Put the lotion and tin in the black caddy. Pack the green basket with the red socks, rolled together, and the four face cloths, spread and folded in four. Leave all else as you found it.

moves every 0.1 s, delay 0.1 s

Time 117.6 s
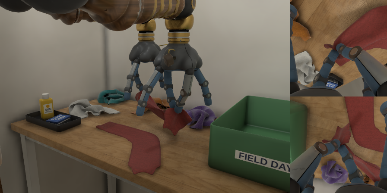C514 R521553420500600500457500590000t500492681i616500677m500511680r384500677e471482329 L500553474500600500582500443000t500506680i616500677m500487679r384500677e420475407

R480499487 L480499488
R480499487 L480500487
R480499488 L481500487
R482500488 L482500489
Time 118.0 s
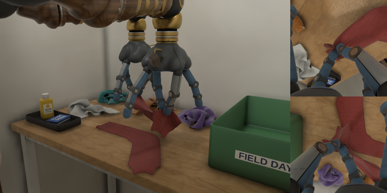C514 R512552414500600500457500590000t500492681i616500677m500511680r384500677e465481322 L491552468500600500582500443000t500506680i616500677m500487679r384500677e409479405

R485500489 L484500490
R487500492 L487500492
R491499495 L490500494
R495500497
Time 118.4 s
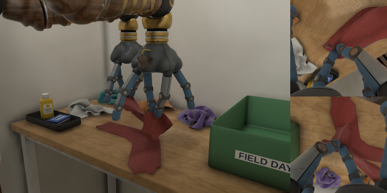C514 R506552410500600500457500590000t500492681i616500677m500511680r384500677e461479317 L485552464500600500582500443000t500506680i616500677m500487679r384500677e400481405

R498500498
hold
L499499499
hold
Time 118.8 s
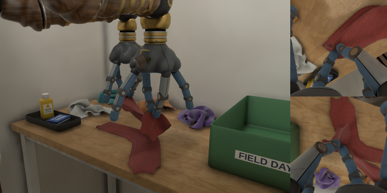C514 R506553410500600500457500590000t500492681i616500677m500511680r384500677e460479316 L484552464500600500582500443000t500506680i616500677m500487679r384500677e398481405

hold
L499500499
L499500498
hold
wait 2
